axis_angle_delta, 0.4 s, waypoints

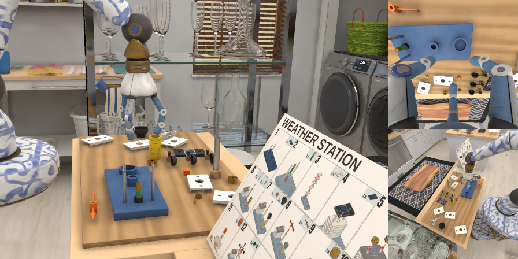R 433 -67 1036, 1 0 -100, 52 85 1, 76, tips 0 -47 147, 39 23 147, -39 22 147. Base. Camera 281 -1132 1336, 26 93 -27, 96 -26 3

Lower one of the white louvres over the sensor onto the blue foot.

position: 2.2 14.6 -2.6; rotation: -0.01 0.01 1.00 24.2; gripper: 9.4; thumb: 0.0 -0.8 0.0; index: 0.8 0.5 0.0; middle: -0.8 0.5 0.0
base: 0.0 0.0 0.0
